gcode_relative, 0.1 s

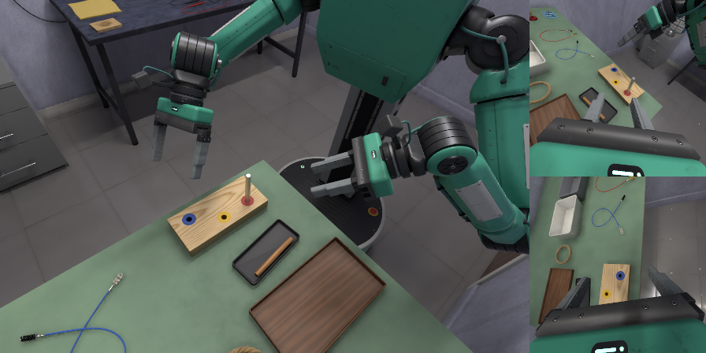R 684 -116 172, 57 24 -78, 9 -97 -24, 110. L 541 130 202, 48 -69 -54, -82 -57 -1, 48. Camera 890 259 617, -52 -38 -76, -65 76 7

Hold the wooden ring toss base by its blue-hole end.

T1 G91 G1 X4.7 Y13.1 Z-13.5 A-1.8 B3.0 C-1.8 S110.0
T2 G91 G1 X1.8 Y-14.7 Z-12.6 A1.9 B1.2 C-1.4 S48.3
